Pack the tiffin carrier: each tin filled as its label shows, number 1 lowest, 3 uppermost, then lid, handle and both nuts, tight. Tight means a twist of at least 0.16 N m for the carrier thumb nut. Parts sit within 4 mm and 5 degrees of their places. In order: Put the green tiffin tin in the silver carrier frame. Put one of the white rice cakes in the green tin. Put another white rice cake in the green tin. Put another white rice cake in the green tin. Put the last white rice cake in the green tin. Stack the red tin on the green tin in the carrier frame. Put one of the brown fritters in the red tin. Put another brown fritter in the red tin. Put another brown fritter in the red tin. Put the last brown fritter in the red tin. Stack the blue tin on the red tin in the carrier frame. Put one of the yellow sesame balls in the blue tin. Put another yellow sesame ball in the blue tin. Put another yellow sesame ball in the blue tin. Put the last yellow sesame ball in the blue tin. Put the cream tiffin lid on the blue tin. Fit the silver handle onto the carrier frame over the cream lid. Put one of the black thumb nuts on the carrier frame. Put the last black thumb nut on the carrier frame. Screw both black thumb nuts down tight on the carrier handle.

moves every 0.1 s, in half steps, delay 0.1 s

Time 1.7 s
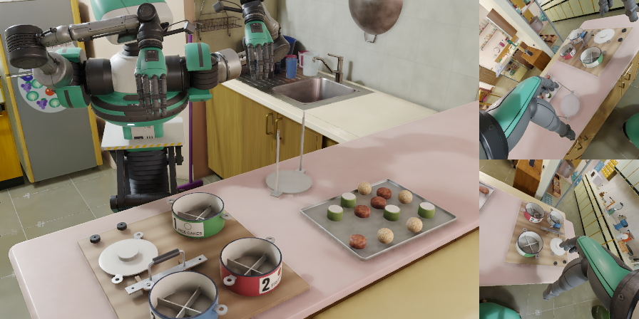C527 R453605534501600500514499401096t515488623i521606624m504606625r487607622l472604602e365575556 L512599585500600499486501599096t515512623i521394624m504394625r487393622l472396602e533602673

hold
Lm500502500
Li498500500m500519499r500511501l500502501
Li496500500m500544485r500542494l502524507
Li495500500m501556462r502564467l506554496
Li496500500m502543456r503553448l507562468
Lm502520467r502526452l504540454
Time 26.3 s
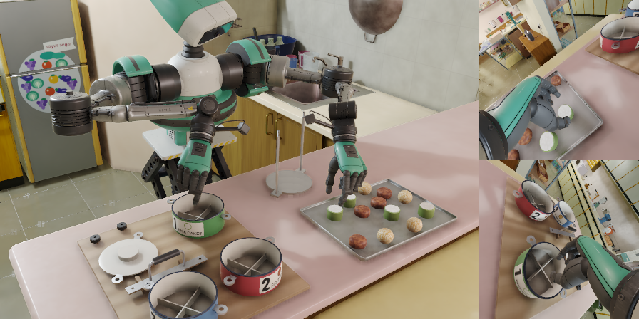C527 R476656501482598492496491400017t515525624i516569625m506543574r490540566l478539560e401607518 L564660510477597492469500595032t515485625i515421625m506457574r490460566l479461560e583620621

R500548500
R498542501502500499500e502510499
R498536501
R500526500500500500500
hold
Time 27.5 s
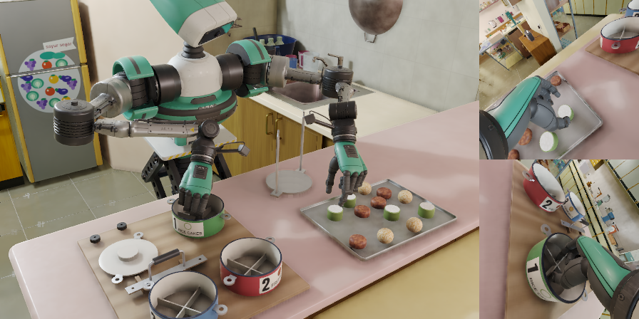C527 R476670501483598492497492400017t515525624i516569625m506543574r490540566l478539560e402612517 L564660510477597492469500595032t515485625i515421625m506457574r490460566l479461560e583620621

Ri503488497
Rt502511498i503488496
Rt502513497i502488495
Rt502516496i501489495
Rt502515496i500489495
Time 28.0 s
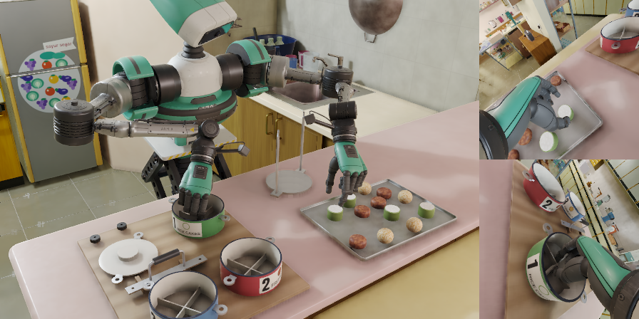C527 R476670501482598492497492400000t515537625i521557622m506543574r490540566l478539560e402612517 L564661510477597492469500595032t515485625i515421625m506457574r490460566l479461560e583620621

Ri500489495
Rt501511496
Rt501507497
hold
hold
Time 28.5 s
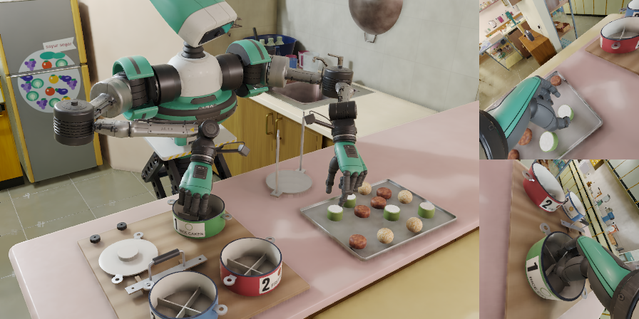C527 R476670501482598492496492400000t515538624i523556622m506543574r490540566l478539560e402612517 L564660510477597492469500595032t515485625i515421625m506457574r490460566l479461560e583620621

R501472502
R501448502
R500448500
R500462500
R500478500
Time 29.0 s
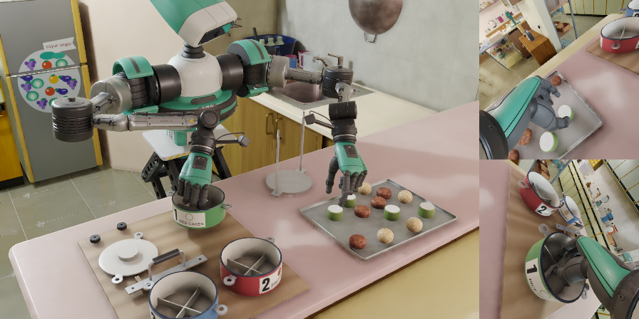C527 R476663501483598492496492400000t515537624i523555622m506543574r490540566l478539560e401609517 L564660510477597492469500595032t515485625i515421625m506457574r490460566l479461560e583620621

hold
R500498500
hold
hold
R513486525500490500500 L518498491
R525474550500478500500e515484499 L537498480
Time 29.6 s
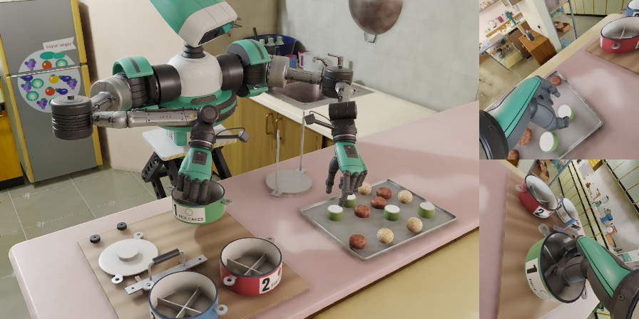C527 R476660501482598492497492400000t515537624i523555622m506543574r490540566l478539560e402608517 L565661509477597492469500595032t515485625i515421625m506457574r490460566l479461560e582620620

R533466566500470500500e520478499 L543500479
R538462575501466502500e523476497 L540500481
R538460579503464501500e530480497 L530498484
R538460579502464499500e533478498 L519498490
R537460578502466499500e533472498 L509500495
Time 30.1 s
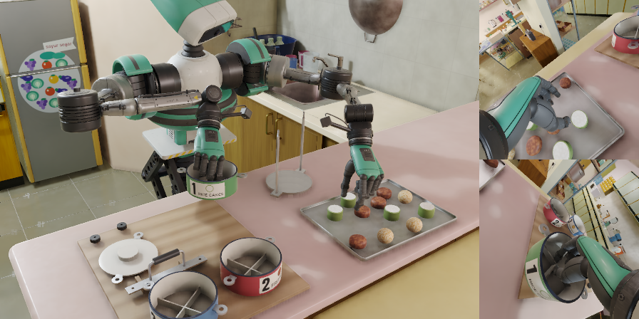C527 R486651520485598488527492404000t515537624i523555622m506543574r490540566l478539560e409602517 L574661504477597492469500595032t515485625i515421625m506457574r490460566l479461560e580620616

R539458577502466499500e538454507
R542458578503464501500e543454509
R544456578501464502500e548458508
R549458578500464500500
R552454576502464499500
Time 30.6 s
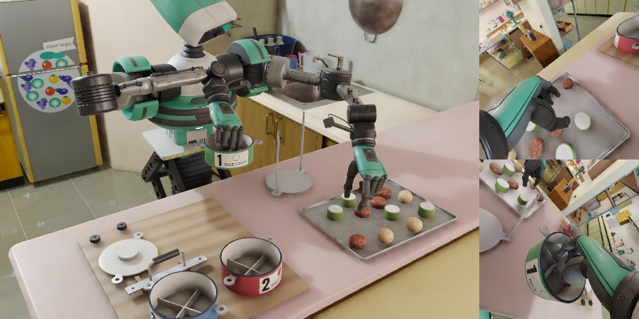C527 R496641539489598484554493416000t515537624i523555622m506543574r490540566l478539560e419593518 L575661504477597492469500595032t515485625i515421625m506457574r490460566l479461560e580620615

R556454574503466501500
R560454570503466501500
R564458561502466499500e553478519
R566464551502464499500e544486515
R567476532502464499500e537500510
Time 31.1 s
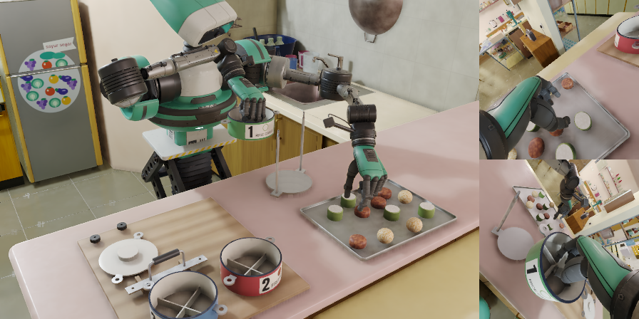C527 R512629558493598482578494438000t515537624i523555622m506543574r490540566l478539560e435586522 L575660504477597492469500595032t515485625i515421625m506457574r490460566l479461560e580620615

R567486514502464499500
R566500496502464499500e521534493
R566506483501466497500
R559514475499468498500
R550514471500472500500
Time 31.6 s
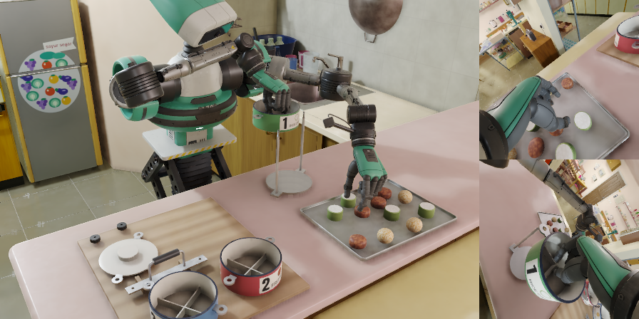C527 R532627561500598481595494470000t515537624i523555622m506543574r490540566l478539560e444592522 L575661504477597492469500595032t515485625i515421625m506457574r490460566l479461560e580620615

R537514476502480499500
R525510482501488497500
R510504490499494498500
hold
hold
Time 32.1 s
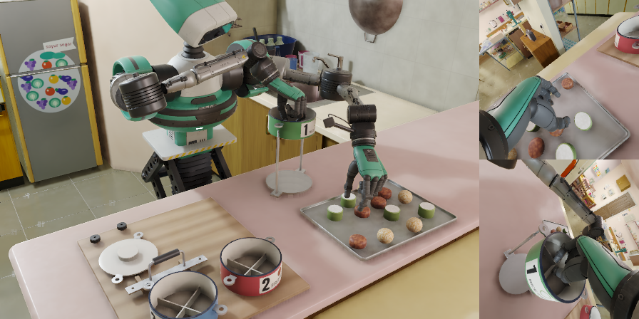C527 R540630556502598481598495483000t515537624i523555622m506543574r490540566l478539560e445596521 L575660504477597492469500595032t515485625i515421625m506457574r490460566l479461560e580620615

hold
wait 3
R500504504502500499500
R501510506
R500512504
R500510504
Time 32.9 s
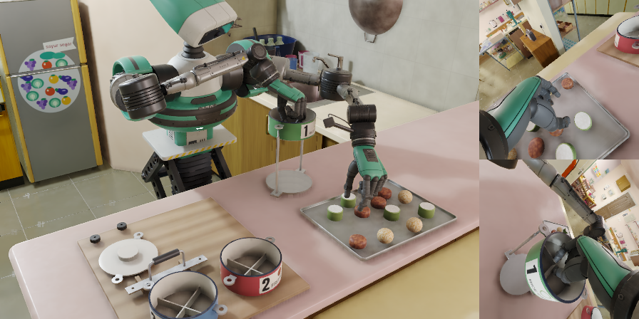C527 R540631557503598482598494483000t515537624i523555622m506543574r490540566l478539560e445597521 L575660504477597492469500595032t515485625i515421625m506457574r490460566l479461560e580620615

R499510503502500499500
R499510503
R498510501
R498508501
R500504500
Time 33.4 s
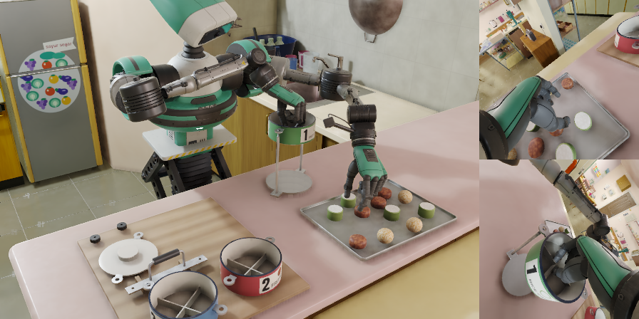C527 R540634557503598483598494483000t515537624i523555622m506543574r490540566l478539560e444599521 L575660504477597492469500595032t515485625i515421625m506457574r490460566l479461560e580620615

hold
hold
hold
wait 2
R498522501
R498548501e498514496
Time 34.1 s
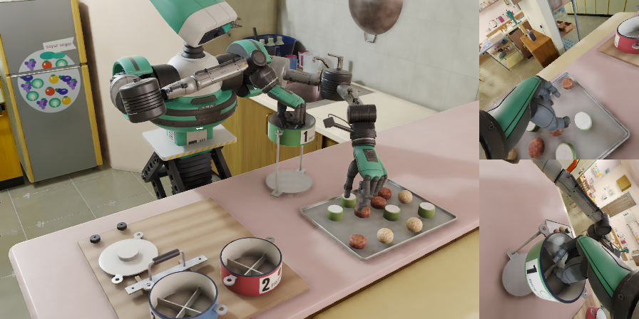C527 R540635557503598483598494483000t515537624i523555622m506543574r490540566l478539560e445599521 L575660504477597492469500595032t515485625i515421625m506457574r490460566l479461560e580620615

R500560500
R501560502
R499560503
R499560503
R498560501
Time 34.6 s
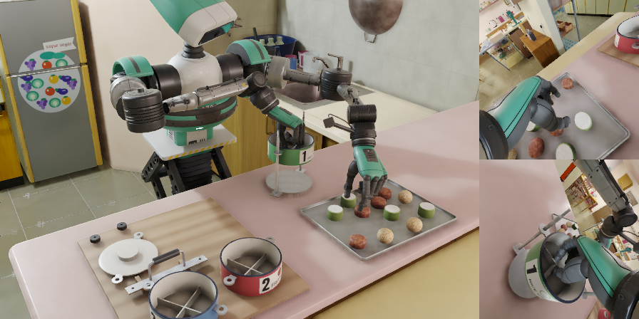C527 R540652557503598483598494483000t515537624i523555622m506543574r490540566l478539560e445605520 L575661504477597492469500595032t515485625i515421625m506457574r490460566l479461560e580620615

R498560501
R500558500e505522502
R501556502
R499544503
R498530501
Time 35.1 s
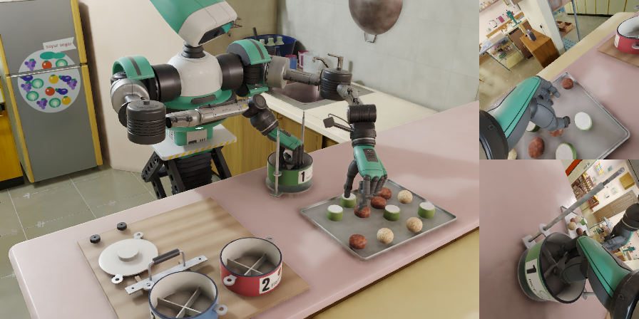C527 R540668557503598483598494483000t515537624i523555622m506543574r490540566l478539560e446613519 L575660504477597492469500595032t515485625i515421625m506457574r490460566l479461560e580620616

R498514501
R500504500
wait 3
Rt501500500i499495498
Rt500501500i500500501
Rt500499500i500501500
Rt500499500i500502500
Rt501498500i501502500
Ri501503501
Rt501497499i500504501
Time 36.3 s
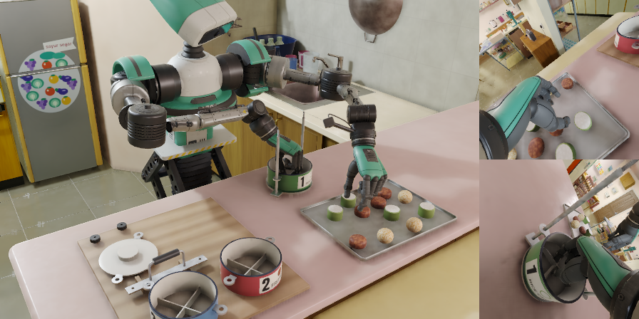C527 R540671557503598483598494483002t514534625i523558622m506543574r490540566l478539560e446615519 L575660504477597492469500595032t515485625i515421625m506457574r490460566l479461560e580620615

Ri499503501
R498482501i499500500
R500452500i499497499
R500424496i499496499
R499408489t500496501i497500501e491450500
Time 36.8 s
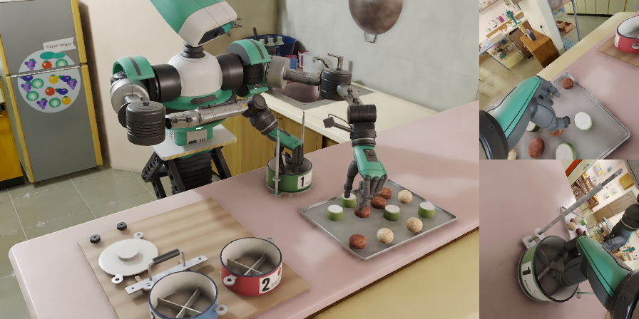C527 R540664557503598483598494483004t515531624i522558622m506543574r490540566l478539560e445613519 L575660504477597492469500595032t515485625i515421625m506457574r490460566l479461560e580620616

R499400485i497505503
R497396481i496507503
R495396478i497506501
R495396473i497504500
R494400464e481458503
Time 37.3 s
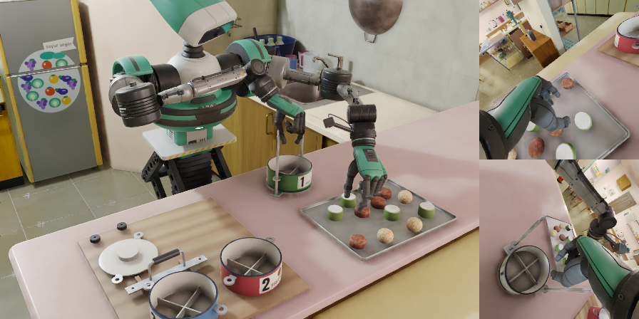C527 R539637552504598483598494483011t515528625i517564625m506543574r490540566l478539560e442601519 L575660504477597492469500595032t515485625i515421625m506457574r490460566l479461560e580620616

R490408451
R482428433i499501501
R474456414499500498500
R470486402i499500500
R469510401
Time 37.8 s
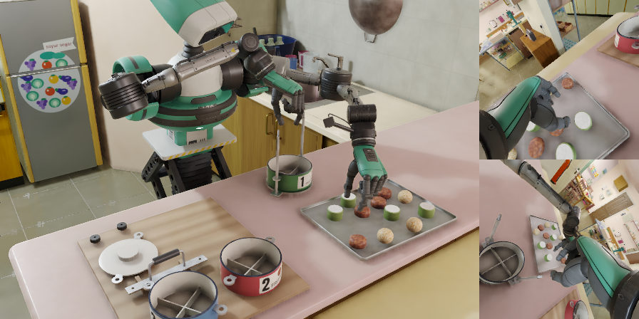C527 R535619535504598482598493483013t515527625i516567626m506543574r490540566l478539560e434595519 L575660504477597492469500595032t515485625i515421625m506457574r490460566l479461560e580620616

R469526403e449524489 L489500506
R469534405 L472500515
R469536405 L460500524
R469536405 L459500524
R469536405499500498500 L465500519
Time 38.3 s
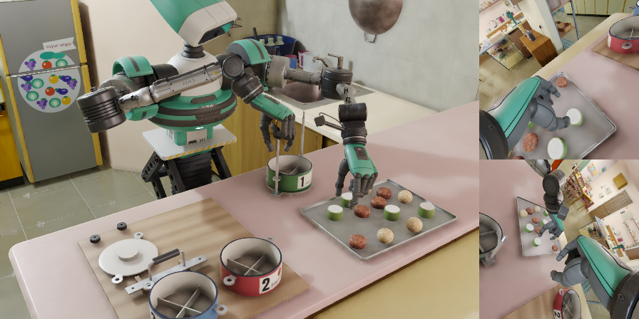C527 R526626509504598483598493483012t515527625i515566625m506543574r490540566l478539560e420603516 L569661507477597492469501595032t515485625i515421625m506457574r490460566l479461560e582620618

R469538405 L474500514
R469540405 L486500508
R469540405
R470542407e487516500 L498500501
R471542409499500498500
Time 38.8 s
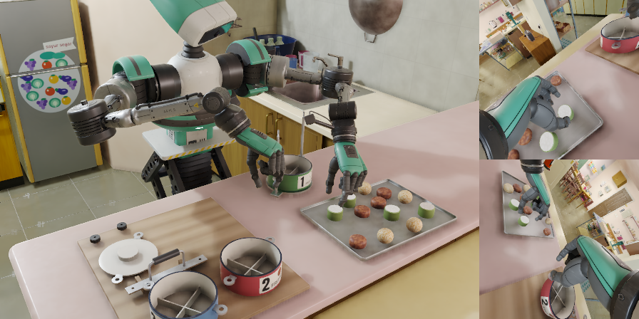C527 R518637483505598483598492483012t515527625i515566625m506543574r490540566l478539560e414611515 L564661510477597492469500595032t515485625i515421625m506457574r490460566l479461560e582620621

R473542408
R473544408
R474544414 L500498500
R477538424497500499500
R483528443
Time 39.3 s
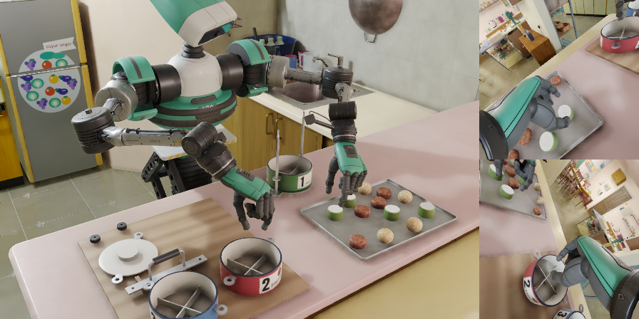C527 R510650456505598482598492484012t515527625i515566625m506543574r490540566l478539560e416617515 L564661510477597492469500595032t515485625i515421625m506457574r490460566l479461560e583620621

R486518462
R493510479
hold
hold
hold
hold
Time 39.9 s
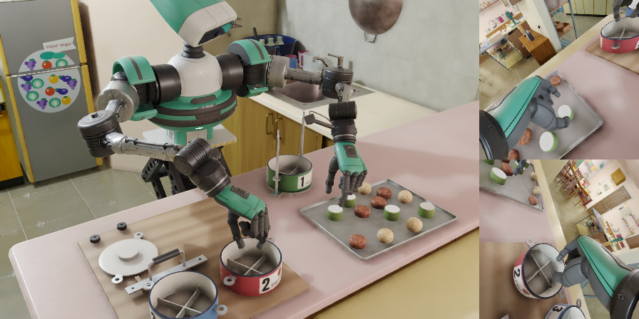C527 R508653451506598482598491484012t515527625i515566625m506543574r490540566l478539560e419618515 L564661510477597492469500595032t515485625i515421625m506457574r490460566l479461560e582620621

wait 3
R500496500
hold
hold
R501500502
hold
L501504502t500499500i500501500
L504524503
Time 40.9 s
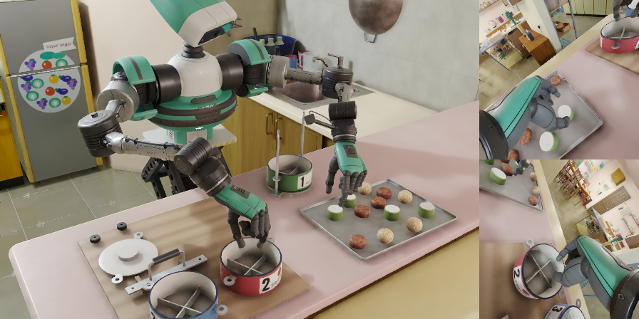C527 R508652451505598482598491484012t515527625i515566625m506543574r490540566l478539560e419618515 L564661510477597492469500595032t515485625i515421625m506457574r490460566l479461560e583620621

L507546505
L506550506
L502538504e500510504
L500520500e499500498
hold
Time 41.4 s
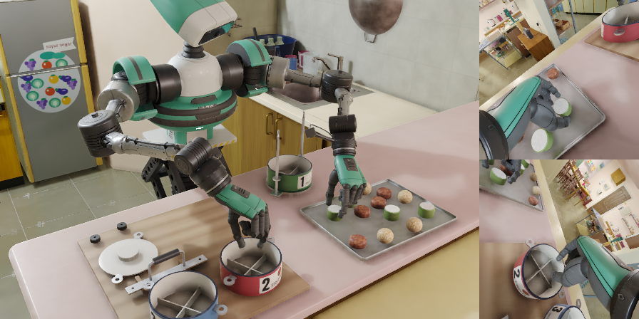C527 R508652451505598482598491484012t515527625i515566625m506543574r490540566l478539560e419618515 L565671510477597492469500595031t515485625i515422625m506457574r490460566l479461560e583624622

hold
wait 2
Lt500495500i500505500
hold
Lt500495500i500505500
Lt500495500i500505500
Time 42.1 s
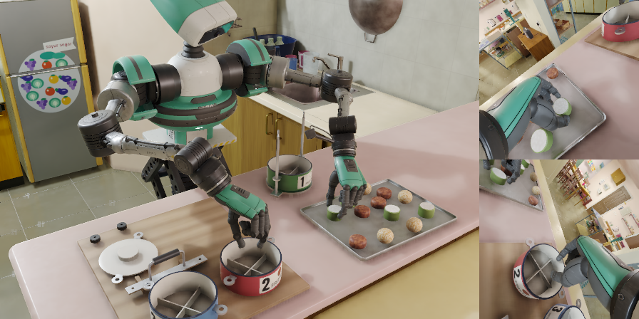C527 R508652451505598482598491484012t515527625i515566625m506543574r490540566l478539560e419618515 L565671510477597492469500595026t515482625i515425626m506457574r490460566l479461560e582623622

Li500505500
Lt500499500i500502500
Lt500498499i501503499m500500499r500500499l500500499
Lt500495499i501505499m500500498r500500498l500500498
L497486506i500505499m500500497r500500497
L491458512l500500498
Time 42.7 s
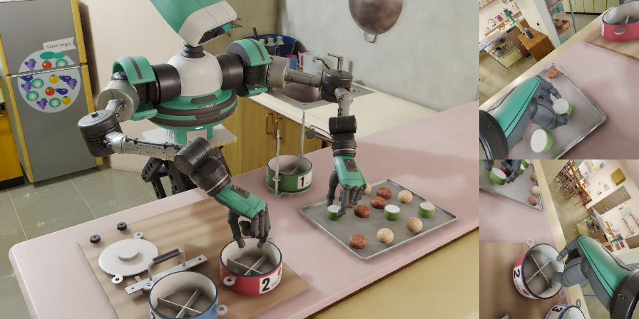C527 R508652451505598482598491484012t515527625i515566625m506543574r490540566l478539560e419618515 L565671510477597492469500595022t515479624i516428625m506457573r490460565l479461559e582623622

L478440527
L459442551m500500499
L448450569
L443454576
L441462577e510478549
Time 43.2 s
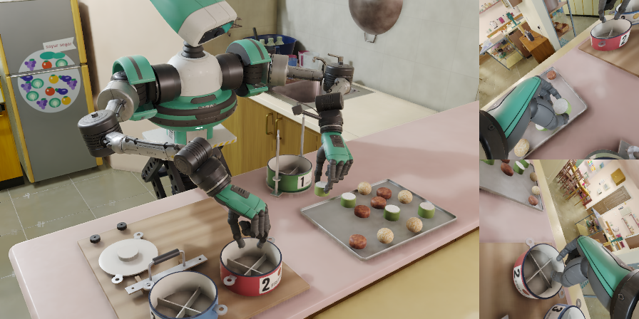C527 R508652451506598482598491484012t515527625i515566625m506543574r490540566l478539560e419618515 L556657522477597492469501595021t515479624i515428625m506457570r490460563l478461557e585619629

L439472581
L437482581503502501500
L438490583
L441498580
L446504572
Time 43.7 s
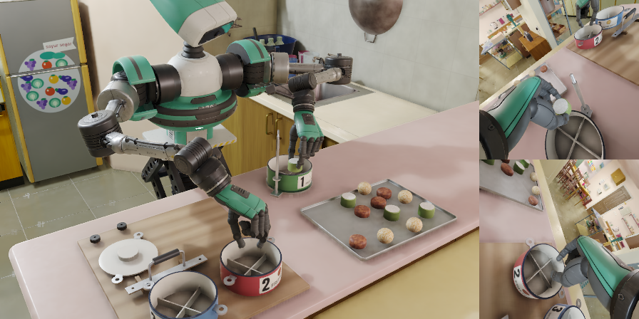C527 R508652451506598482598491484012t515527625i515566625m506543574r490540566l478539560e419618515 L540651544477597492470501595021t515479624i515428625m506457570r490460563l478461557e587616643

L455506560
L468508542
L483506523
L494502510
hold
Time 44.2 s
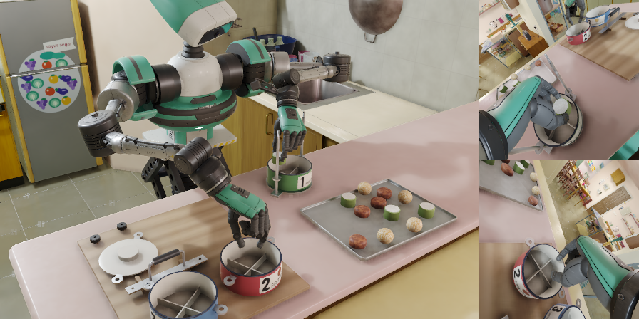C527 R508652451506598482598491484012t515527625i515566625m506543574r490540566l478539560e419618515 L531653556477597493470500595021t515479624i515428625m506457570r490460563l478461557e587616650

hold
hold
hold
L496524502
L495548503e498510501
L495556503500498500500e498512501
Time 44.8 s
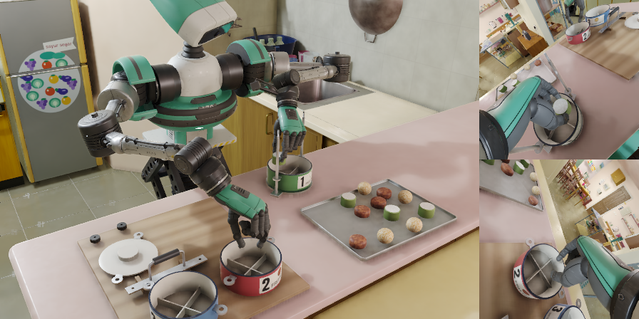C527 R508652451505598482598491484012t515527625i515566625m506543574r490540566l478539560e419618515 L530656556477597493470500595021t515478624i515428625m506457570r490460563l478461557e587617651

L496552500
L497544499
L498534501
L500516500
hold
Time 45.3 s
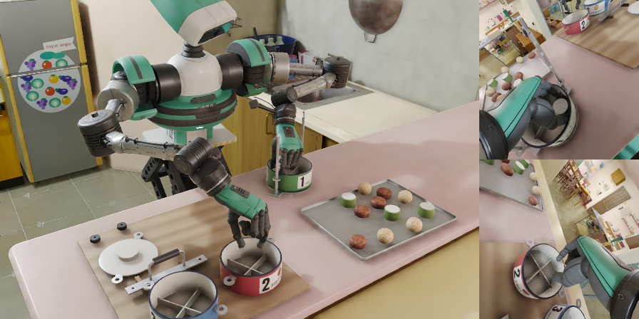C527 R508652451505598482598491484012t515527625i515566625m506543574r490540566l478539560e419618515 L530668556477597493469499595021t515478624i515428625m506457570r490460563l478461557e587621651

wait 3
Lt500497500i500503500
Lt500499500i500501500
Lt500501500i500499500
Lt500502500i500499500
Lt500502500i500498500
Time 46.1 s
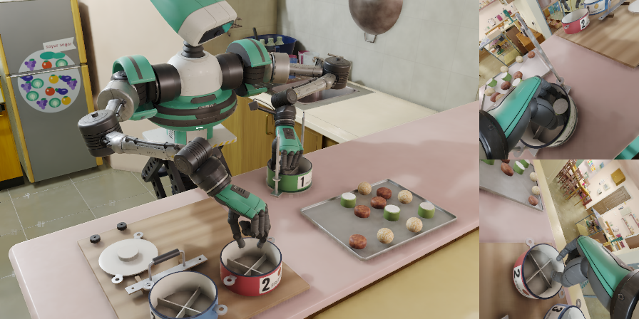C527 R508652451505598482598491484012t515527625i515566625m506543574r490540566l478539560e419618515 L530668556477597493469500595022t515479625i515427625m506457570r490460563l478461557e587621651

Lt500502500
hold
Li500499500m500500502r500500501l500500501
L501496502m500500503r500500502l500500502
L501468502m500500503
L504440498r500500502
L527436479502502492500m500500501
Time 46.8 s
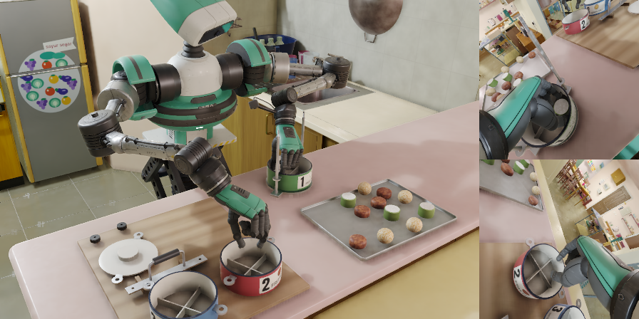C527 R508652451505598482598491484012t515527625i515566625m506543574r490540566l478539560e419618515 L530666556477597493469500595026t515482625i515425626m506457573r490460564l478461559e587620651

L552452456504502486500r500500501l501500501
L571472442505502484500e501484463
L583488435507502483500e501486463
L588494435507502480500
L589496438507502478500
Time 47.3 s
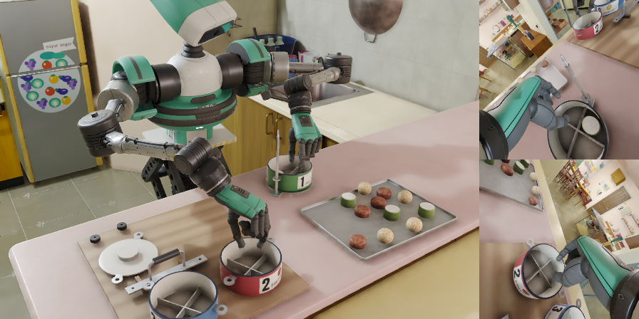C527 R508652451505598482598491484012t515527625i515566625m506543574r490540566l478539560e419618515 L547655543490599498471499596026t515482625i515425626m506457574r490460566l479461560e587615641

L592498444505504479500
L594500447505504479500
L596504451504502478500
L599506456504502478500e496494471
L602508461505502479500e496492475
